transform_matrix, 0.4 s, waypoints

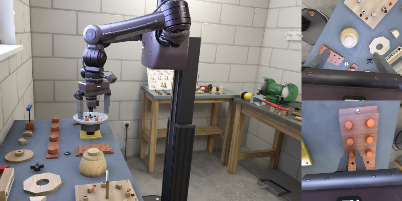R 398 -204 36, 0 0 -100, 1 -100 0, 16. L 439 380 252, 0 0 -100, 84 54 0, 110. Base. Camera 538 1333 552, -31 -92 -25, -95 30 7
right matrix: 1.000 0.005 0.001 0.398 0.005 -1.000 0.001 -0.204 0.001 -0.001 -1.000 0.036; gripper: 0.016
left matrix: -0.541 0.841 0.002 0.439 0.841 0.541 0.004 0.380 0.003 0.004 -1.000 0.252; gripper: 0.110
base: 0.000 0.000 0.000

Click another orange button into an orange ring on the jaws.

right matrix: 1.000 0.005 0.003 0.395 0.005 -1.000 -0.005 -0.190 0.003 0.005 -1.000 0.098; gripper: 0.000
left matrix: -0.544 0.839 0.000 0.439 0.839 0.544 0.003 0.380 0.002 0.001 -1.000 0.253
